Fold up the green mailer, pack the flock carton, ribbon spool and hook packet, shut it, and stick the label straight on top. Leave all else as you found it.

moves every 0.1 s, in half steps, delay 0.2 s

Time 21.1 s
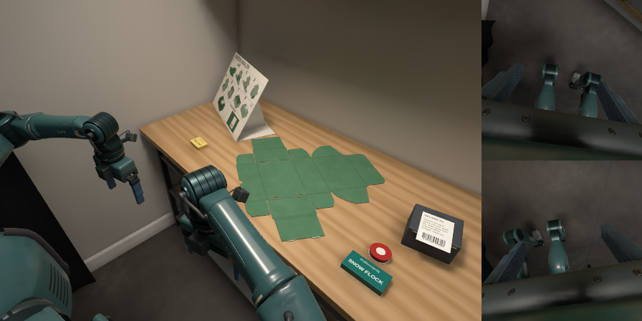C537 R484632337500600500585500447110e520589272 L416637396499600500584501446110e344592414

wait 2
L501502494497498499500
L506502487492496496500
L510502479486494493500e497502499
L513502470480492492500e493500500
L518500462476490489500e493502500
L521498452471486488500e491506501
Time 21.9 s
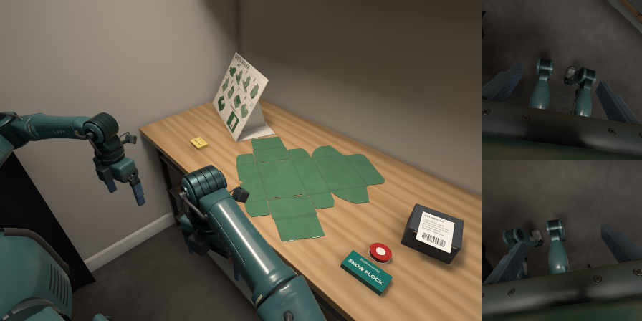C537 R484632337500600500585500447110e520589272 L418638393503600493586494449110e344592415

L525494447465482487500e488504501
L529486442458478484500e490506499
L533476437453474483500e486510500
L539464436447470485500e484514501
L544454440441464487500e486512500
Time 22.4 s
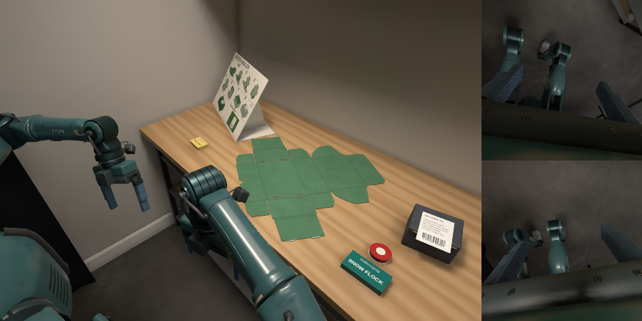C537 R484632337500600500585500447110e520589272 L424636379518592464590471469110e342593415

L548442446436460487500e483510499
L552430459431456490500e483510499
L556422475426450494500e480510499
L557416496423446496500e477514498
L557412517418442499500e474516498
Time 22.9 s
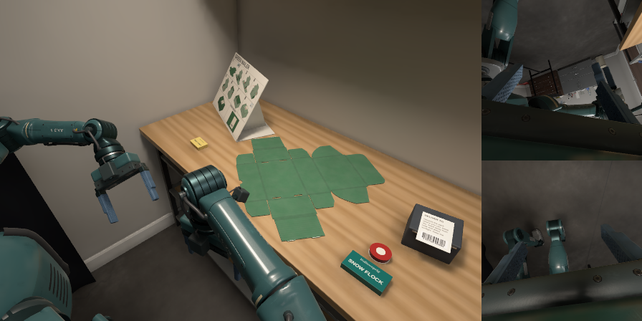C537 R484632337500600500585500447110e520589272 L437621365545558432588459524110e338596414

L558414543413438503500e479518497
L556424571411436506500e479516497
L551438598407434511500e476514497
L539460620403432514500e475514495
L527488638403430516500e477514494
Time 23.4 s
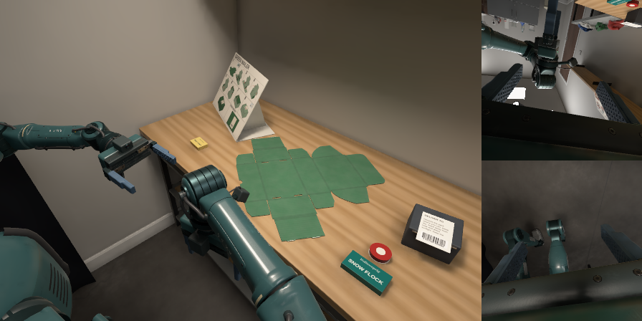C537 R484632337500600500585500447110e520589272 L452600376582509443556506582110e332599414

L513518647402430522500
L497546648400430526500
L479568641397430525500
L464584627392430526500e484512494
Re500500500 L454588605389430521500e491512497
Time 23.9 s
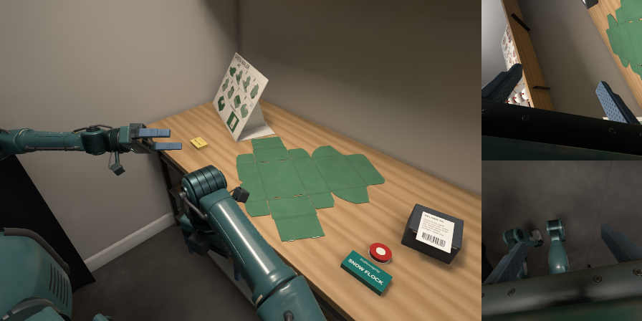C537 R484632337500600500585500447110e520589272 L456602412600503503496582557110e326601413

L448586580387430515500e496510501
L444578556391430510500e498504501
L442570536399430507500e502500503
L442566517409430508500e505500504
L440562504416432508500e505500504
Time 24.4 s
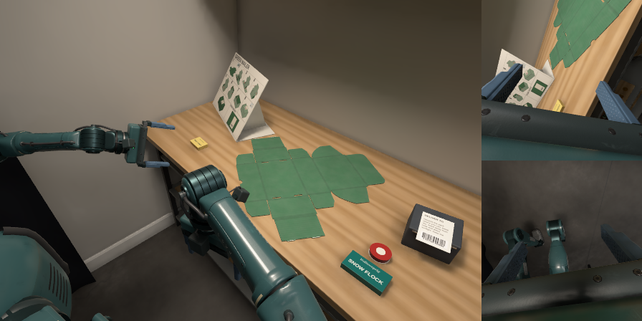C537 R484632337500600500585500447110e520589272 L443624435581543540479585452110e323604412

L437556492422434509500
L435552481428434511500
L436544473435436514500
L439536466443440516500
L440530463449442517500
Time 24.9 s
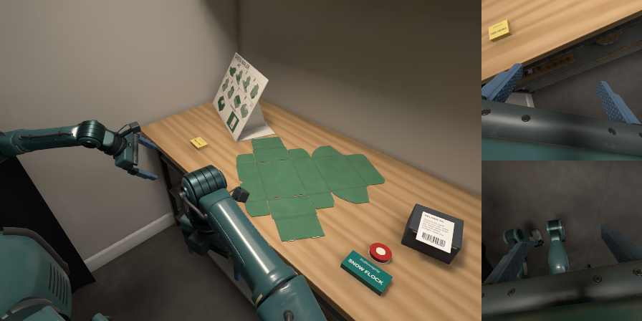C537 R484632337500600500585500447110e520589272 L427639433551578536521530407110e324604412

L441522462456446520500
L444514463463452520500
L449510462467458519500e503504501
L452506464472462519500e501508502
L457504468477466520500
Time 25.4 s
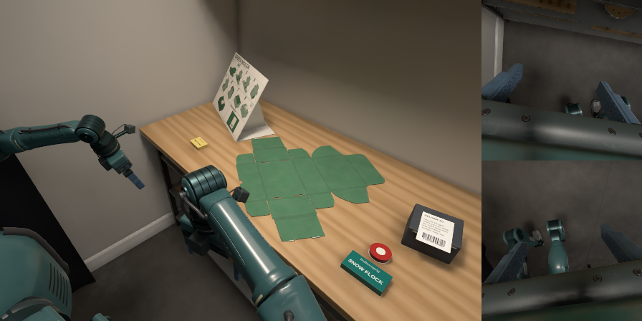C537 R484632337500600500585500447110e520589272 L410646423520597516565499424110e324604412

L465500473482472517500
L470498477486476514500
L475496483489482512500
L481498486492488510500
L489498491493492507500
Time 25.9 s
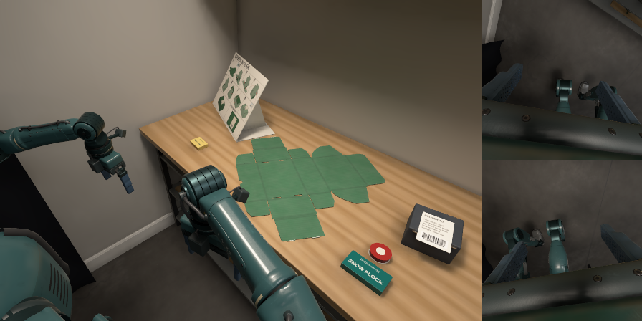C537 R484632337500600500585500447110e520589272 L401646416505600503581498442110e325604412

L494500494
L497500499499498503500
hold
L500500500500500500500
hold
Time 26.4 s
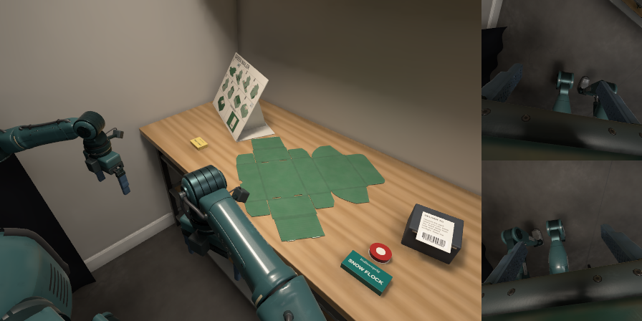C537 R484632337500600500585500447110e520589272 L399645415500600500584500446110e325604412

L500500500 B502500499
B508501496
B519501490
B531502484
B543502478
B552503473
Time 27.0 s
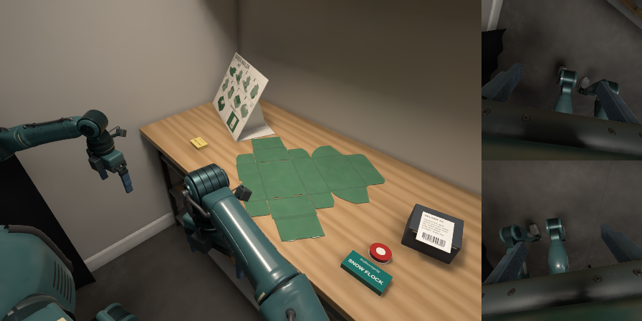C537 R486632339500600500584500446110e521589274 L402645417500600500584500445110e328604416

B558503469
B563503467
B567503465
B568503464
B567503465
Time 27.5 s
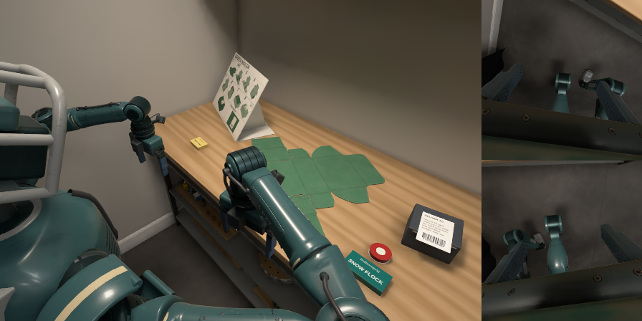C537 R504632353500600500578500438110e533589284 L428645439500600500578500437110e354604445

B564503467
B559503469
B551503473
B543502477
B533502483
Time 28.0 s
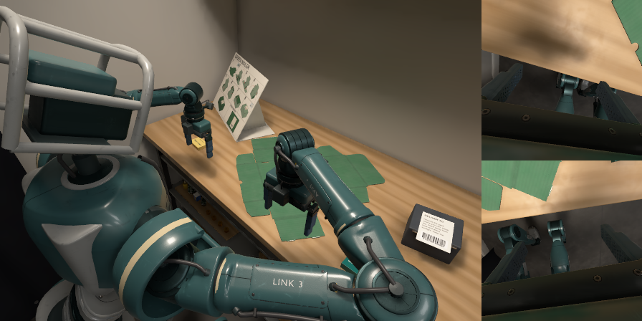C537 R531633369500600500569500428110e551589297 L467646464500600500568500427110e398604482

B522501488
B510501495
hold
hold
hold
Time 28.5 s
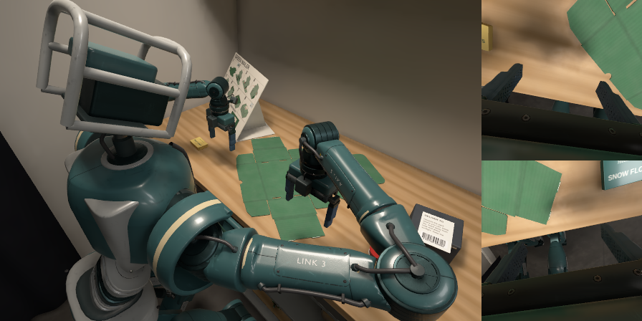C537 R540633373500600500566500424110e556589300 L482646472500600500565500424110e410604491

hold
hold
E501505
E506522
E512543
E515554
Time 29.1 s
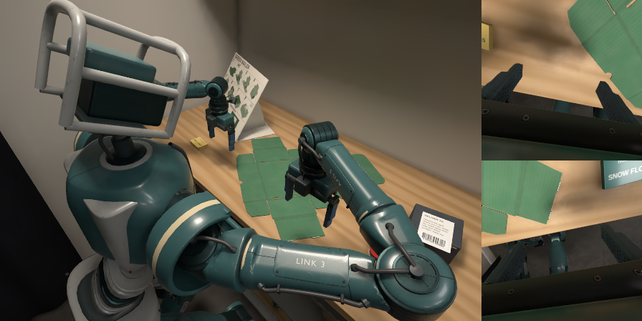C537 R540632373500600500566500425110e555589300 L481645471500600500565500424110e409604490

E512544
hold
hold
hold
hold
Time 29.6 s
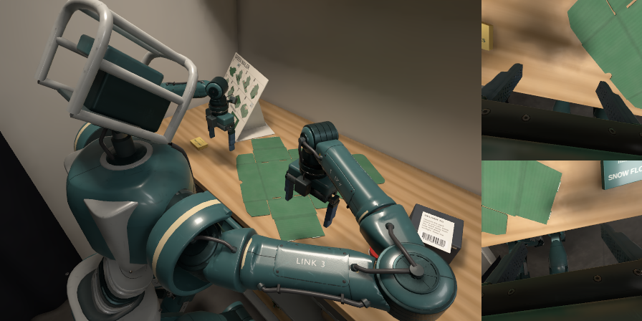C537 R540632373500600500566500425110e555589300 L481645471500600500565500424110e409604491

hold
hold
R499510510500500500491 L514506505500500500491
R499520521500500500478 L532512513500500500478
R500530533 L546518521
R501534540500500500478 L555520524500500500475
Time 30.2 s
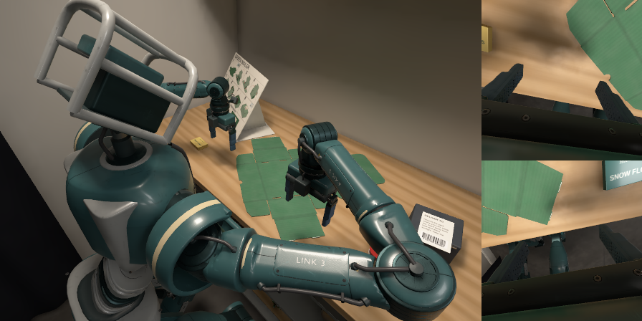C537 R540634374500600500566500425100e556589301 L483646472500600500565500424104e410604491

R500536541 L557522524
R500538541500500500481 L559524525500500500479
R500538541 L559524525
R500538541500500500481 L559522525501500499481
R500536541 L557522524
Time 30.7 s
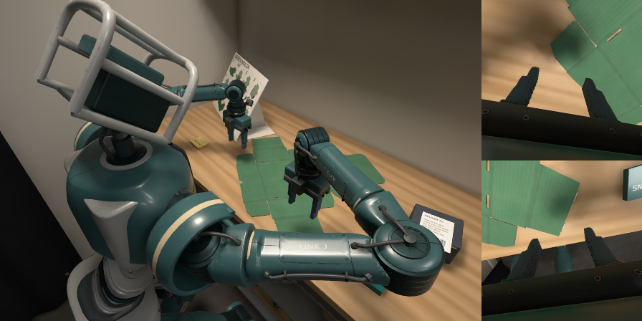C537 R540643384500600499566499425061e559591311 L497652478499600499565500424061e422606489

R500536541503500500481 L557522524501500499481
R500536541 L557524524
R501538540500500500482e503506541 L559522525500500500481e553500478
R500536541 L557522526
R500536541500500500484 L557520526501500499484
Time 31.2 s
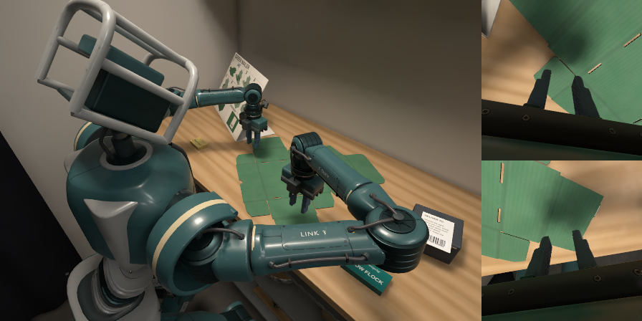C537 R540652395500600500566500424028e561594322 L513658485500600500565500424028e436608486

R498536540 L557522524
R500538538501502499490 L556524522501500499490
R500546530 L542534517
R499552518500500500500 L527546512
R500550508 L513548507
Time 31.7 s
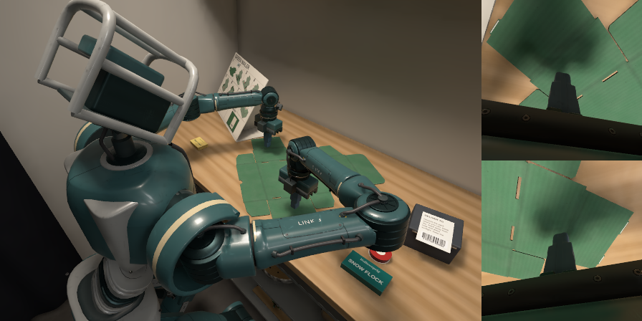C537 R540662406500600500565500424000e561597334 L528664491500600500565500424000e452609477

R500542503 L506542503500500500500
R500524500 L500524500
hold
hold
R501518499 L497518500
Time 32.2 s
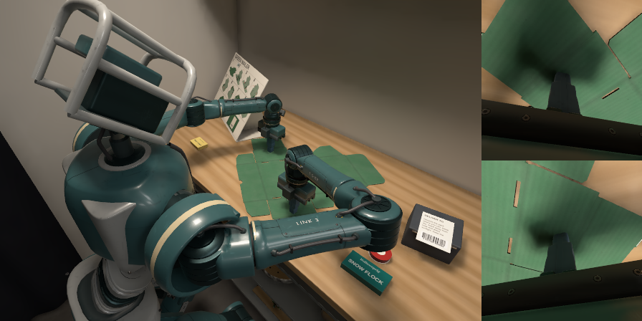C537 R540670407501600500565500424000e561601337 L530671492501600500565500424000e458613473

R508516497 L493516496
R535514495 L467514483
R563514494 L439514465e427504549
R572516493 L431514460
R566516496 L436514457
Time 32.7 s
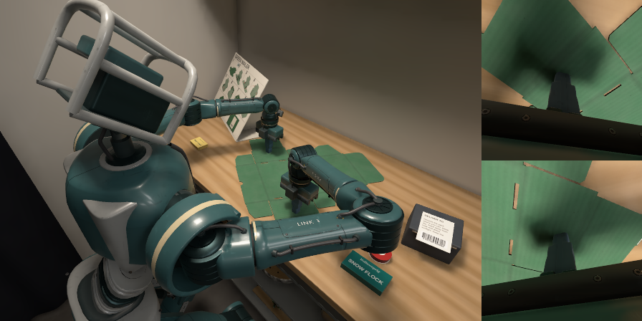C537 R544669407500600500565500424000e561602336 L527671490501600501565500424000e454613476

R562516501 L442514454
R561516505 L445514451
R555516508 L449514449
R548516510 L453514451
R540516510 L462514456
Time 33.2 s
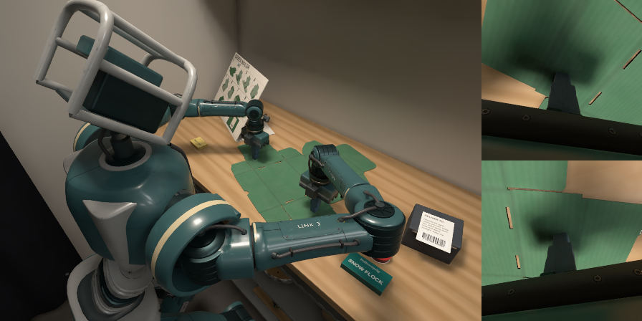C537 R559669409500600500565501424000e561603335 L511671478501600500565499424000e436614485

R533518509 L471514464
R523518505 L481514477
hold
hold
L494514495
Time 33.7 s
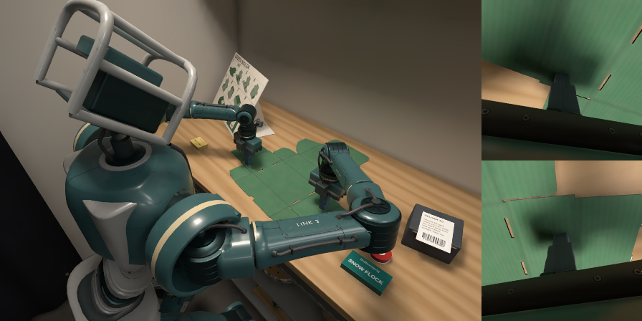C537 R565669411500600501565501424000e561603337 L506671471501600501565499424000e432615487

R507516498
hold
R507514498 L493516493
L482516484
R507514501 L472516474e482500505
R506514503 L463516463
R506514503 L459516456
R504514504 L460516457
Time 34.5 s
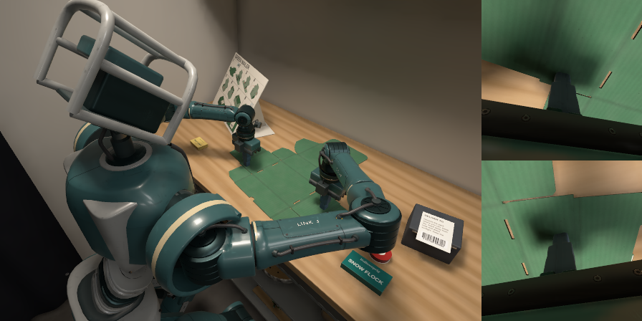C537 R565669411500600501565500424000e561603337 L504671468501600500565499424000e430615487

L465516462
R503514503 L477516475
hold
hold
hold
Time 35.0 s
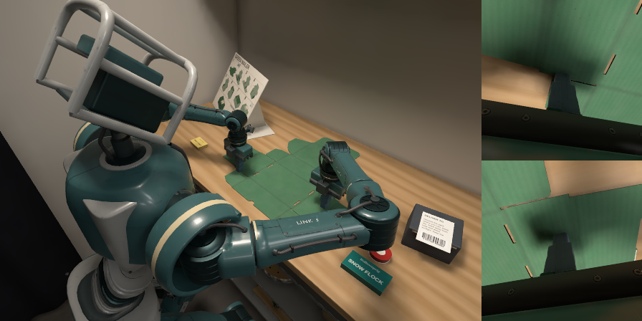C537 R566669412500600500565500424000e560603338 L497671460501600501565500424000e426615488

R506494503 L496484499
R513474507 L505458510
R526462513 L537456545
R539466520500502500500 L563476579500502500500
R559482531 L578494598e555486485
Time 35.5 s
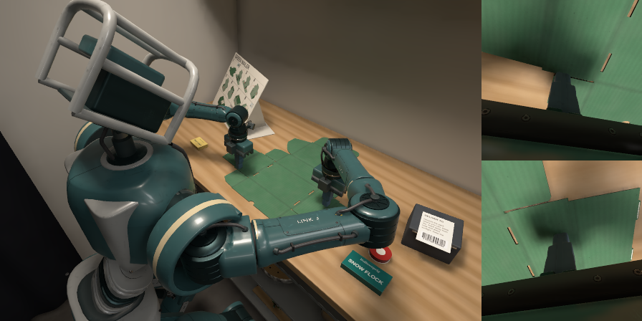C537 R568666413500600500565500424000e560602339 L498665462500600500565500424000e426614488

R571496536500502500500 L580500599e562484481
R559510531e486506553 L580500596
R542522520 L577502594501502499500
R529526513 L560516573
R520530511 L540534548
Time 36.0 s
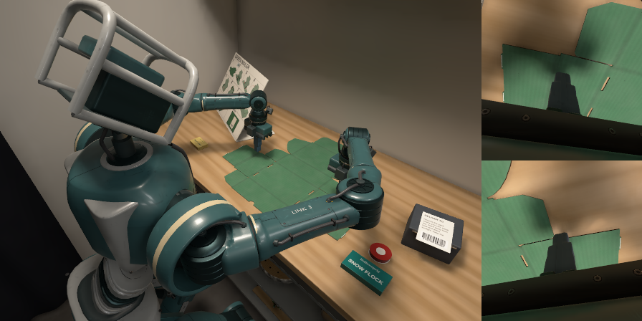C537 R583664421500600500564500423000e557602351 L520664489500600499564500423000e445609482

R510530507 L521544525
R503528503 L507542510
R500518500 L501526501
R500512500
hold
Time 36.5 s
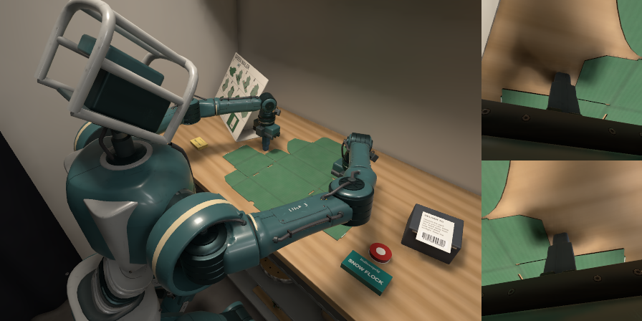C537 R586670423500600501564500423000e556606354 L525671496500600500564500423000e453613477

hold
R495508509 L508508494
R492504517 L515504487
R489504520 L519504482
R491502516 L515502484
R492496512 L510496490
R495488509 L507488493
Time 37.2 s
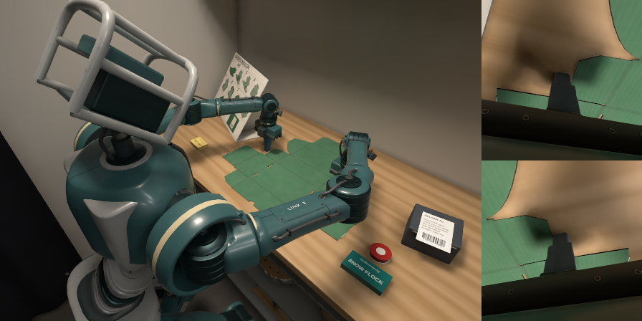C537 R585670425500600500564500423000e555606357 L527671494500600500564500423000e454613476

R492478509 L508478491
R490470510 L508470488
R489470512501500501500 L509470487
R490474510 L508474488
R497482503 L501484496
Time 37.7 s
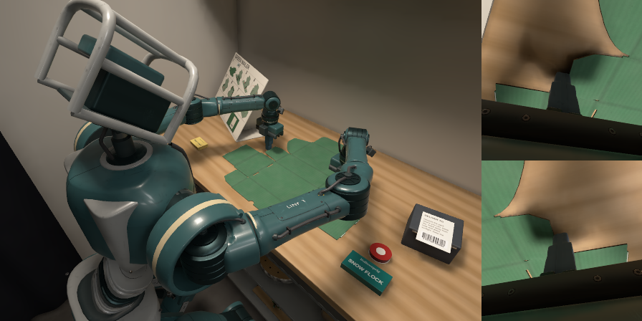C537 R584666426501600499564499423000e555604357 L528668493500600501564501423000e455611475

R505494491 L493494507
R515510481 L485510519
R518526478 L482526522
R509536487 L489534512
R499534501 L501532499
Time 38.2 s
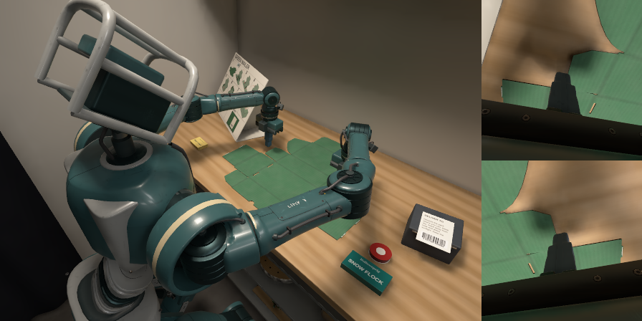C537 R585663425500600500564500423000e555603356 L527665494500600500564500423000e454610476

R489520512 L509520487
R486508517 L514510483
R488498516506500505500 L514498485496500493500
R492494509513500509500 L508494491492500485500
R493486507522500518500 L507486493486500474500e453502530
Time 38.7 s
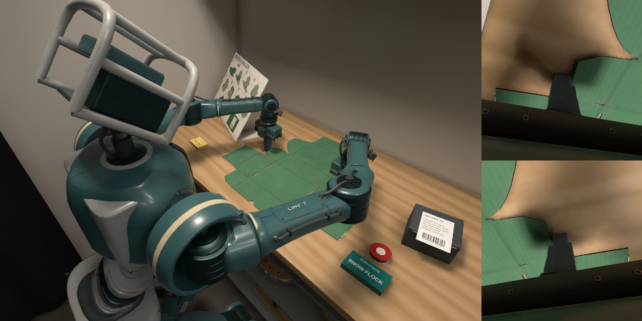C537 R585670425500600500564500423000e555606357 L528671494500600500564500423000e454613476

R492480509528500523500 L508480491482498467500
R492478512531500526500 L510478490480496462500
R489480512529500524500 L509480487480496462500
R488480516528500520500 L514478483482498467500
R484478520522500518500 L518478478485498475500
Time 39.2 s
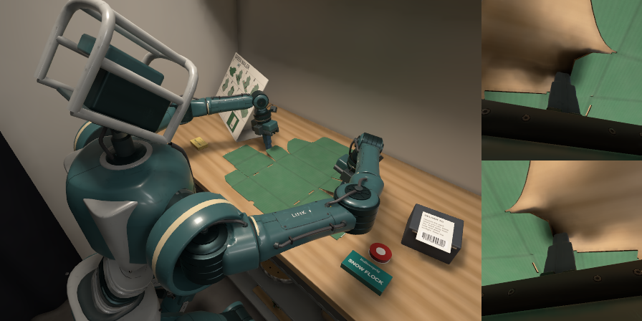C537 R583666427485597518562524425000e558608350 L529668493523597489563477426000e443615482

R476478529 L524476468490498485500
R469476539504498504500 L531478461
R463478545 L537478458
R461484548 L540484455
R459498549 L541498451
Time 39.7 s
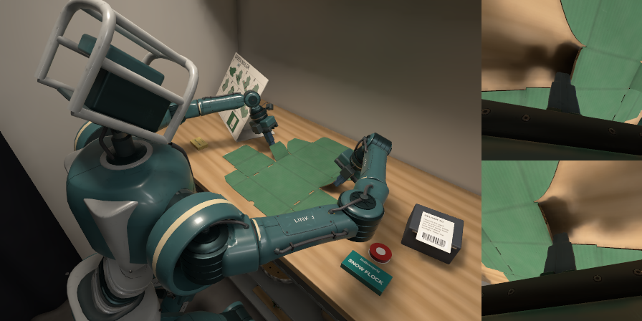C537 R579660432473591532558542430000e558609348 L534662486540589479558458431000e437618484

R461512548 L541512451e535498483
R466526542 L534528458
R471536534 L529536466501500499500
R480540525 L520540475
R485538516 L515538481
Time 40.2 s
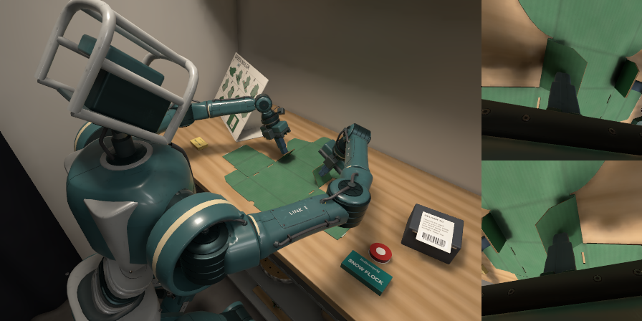C537 R569661444473591532558542430000e555609357 L544662474540589479558458430000e446618480

R492528509 L508528491
R495514506 L504518496
R495514506501500501500
hold
hold
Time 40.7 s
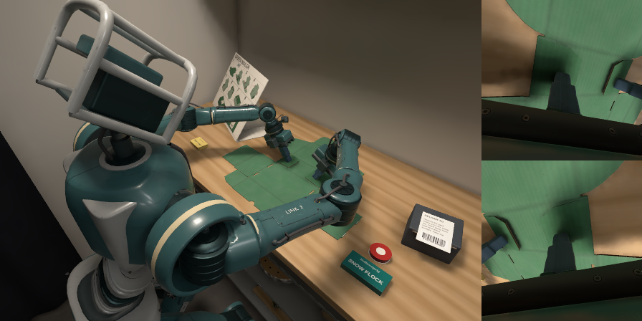C537 R566667448474591532558542430000e553613361 L547668471541589480558458430000e449621478

R503480497497500500500 L496482502500500503500
R507448484494498497500 L482450508502500507500
R501428449488498489500e524446454 L448430509508502515500
R487440411482500484500 L411440502512504522500
R472474386480500484500 L384474493514502526500e433468536
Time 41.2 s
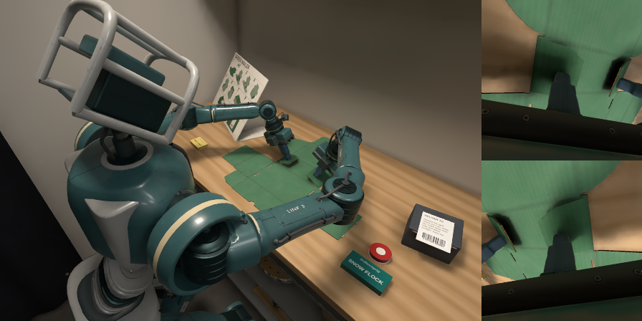C537 R566662447474592530559540430000e554610359 L545664472539590481559460430000e448618479

R462504374480500487500 L369506485512502525500e423482535
R456518368481500485500 L361522479512502525500e416490531
R455520367481500485500 L358522479512502525500
R453522369480500487500e503486409 L361522479512502525500
R456522374480500487500e497488418 L366524479511502524500
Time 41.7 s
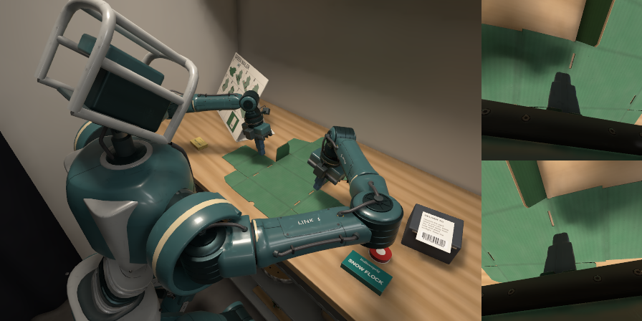C537 R559657418489598515563519425000e561600335 L516659469519598491563481425000e431611487

R464532398485500489500e495500438 L392534484506500520500
R474542429490500493500 L426544488505500515500
R487548464 L464548494
R495544487496500499500 L487544496
R499526499 L497526500
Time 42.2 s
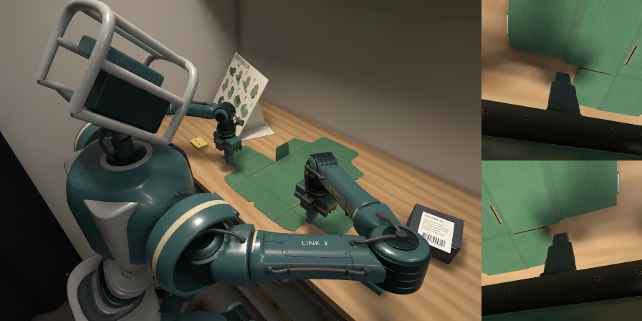C537 R549665390500600502564501423000e561599316 L486667465501600500565499424000e414612490

hold
hold
R493504507 L505506489
R485504513500498500500 L512504478
R481504518 L515504473500500500500
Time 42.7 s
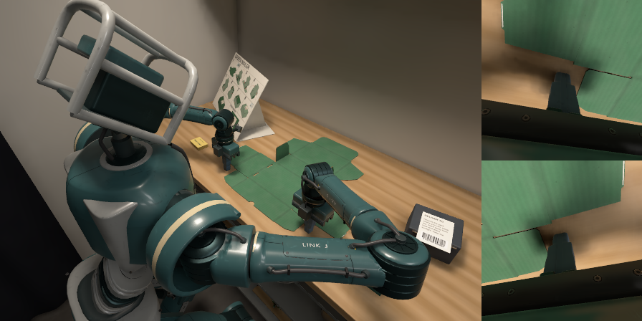C537 R548670388501600500564500423000e561601316 L485671464500600500564500423000e414614490

R482504516 L513504480
R485504516 L512504484
R491502513 L511502485
R493496510 L508496488
R493488510 L507488490
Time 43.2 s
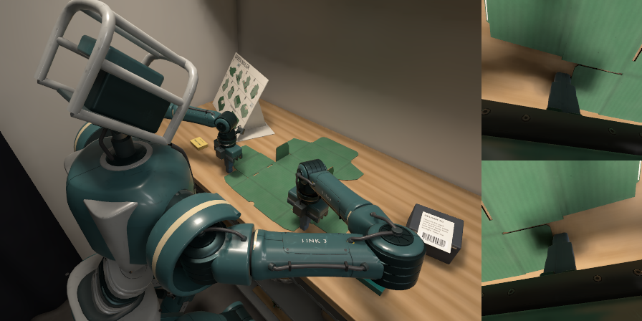C537 R545670391501600500565499424000e561602320 L487671460500600501565501424000e418615489

R492478512503500503500 L508478488
R491470513 L509470487
R489470515 L512470487
R489474512 L511474488
R497482503 L504484496
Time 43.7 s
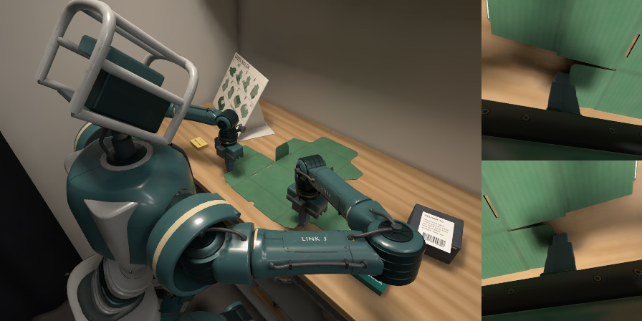C537 R545666392501600499564498424000e561600321 L488667459499600502565502424000e420613489

R505494491 L495494506
R514512483 L486510517
R516526480 L482526519
R511534488 L489536512e483506501
R499532501 L501532499
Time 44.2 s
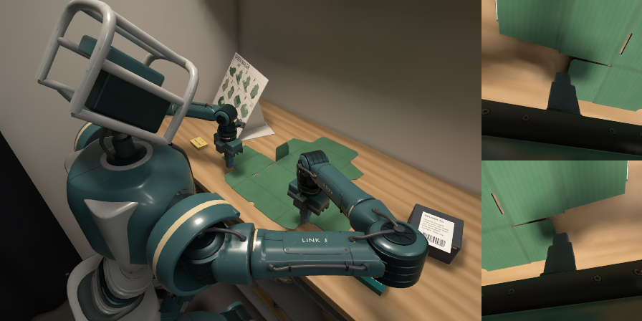C537 R546665390500600500565500424000e561600317 L486666461500600500565500424000e416613490

R491522513 L511520488
R486508517 L515508484499500499500
R489498515506500505500 L512498487494500495500
R492494509512500511500 L508494491488500489500
R492486509522500518500 L507488490478500482500
